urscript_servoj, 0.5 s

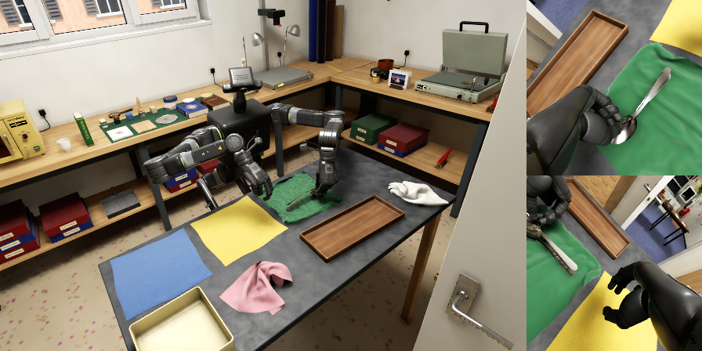R joints 112 58 -81 118 76 -81 52, 500 -208 111, 0 0 -100, 99 16 0, 30, tips 15 24 124, 24 69 125, 6 69 125, -10 40 66, -21 39 59. L joints 103 20 -81 75 90 -84 33, 562 30 53, -40 2 -92, -83 43 37, 0, tips 15 -40 123, 22 -54 124, 5 -49 124, -10 -43 56, -22 -42 51. Torso joints 178. Base. Camera 1319 -738 823, -70 46 -54, 59 80 -8
servoj([1.9546, 1.0062, -1.4206, 2.0603, 1.3204, -1.4080, 0.9122]) # right
rq_move(176) # right
set_thumb([0.015, 0.024, 0.124]) # right
set_index([0.024, 0.069, 0.125]) # right
set_middle([0.006, 0.069, 0.125]) # right
set_ring([-0.010, 0.040, 0.066]) # right
set_little([-0.021, 0.039, 0.059]) # right
servoj([1.8014, 0.3548, -1.4056, 1.3154, 1.5689, -1.4590, 0.5735]) # left
rq_move(255) # left
set_thumb([0.015, -0.040, 0.123]) # left
set_index([0.022, -0.054, 0.124]) # left
set_middle([0.005, -0.049, 0.124]) # left
set_ring([-0.010, -0.043, 0.056]) # left
set_little([-0.022, -0.042, 0.051]) # left
set_torso([0.178])
set_base([0.000, 0.000, 0.0000])

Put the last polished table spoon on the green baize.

set_ring([-0.010, 0.041, 0.065]) # right
servoj([1.7957, 0.3539, -1.4069, 1.3180, 1.5645, -1.4538, 0.5758]) # left
set_thumb([0.012, -0.051, 0.119]) # left
set_index([0.021, -0.049, 0.122]) # left
set_middle([0.005, -0.043, 0.121]) # left
set_ring([-0.011, -0.043, 0.056]) # left
set_little([-0.022, -0.042, 0.050]) # left
set_base([0.000, 0.000, -0.0001])
